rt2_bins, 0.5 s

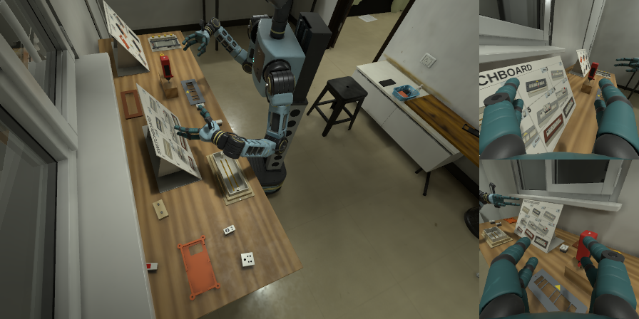R 423 -242 250, 56 81 -15, 83 -56 3, 78, tips 19 -51 134, 19 44 136, -19 44 136, -19 -44 136. L 434 314 265, 70 -71 -7, -70 -70 12, 112, tips 19 66 131, 19 -66 131, -19 -66 131, -19 66 131. Base. Camera 382 975 933, -14 -56 -81, -99 13 9

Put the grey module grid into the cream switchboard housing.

0 123 140 74 93 142 189 11 128 117 125 128 145 125 128 145 125 128 111 125 128 128 128 128 128 128 0 128 128 128 128 128 128 128 128 128 128 128 128 128 128 128
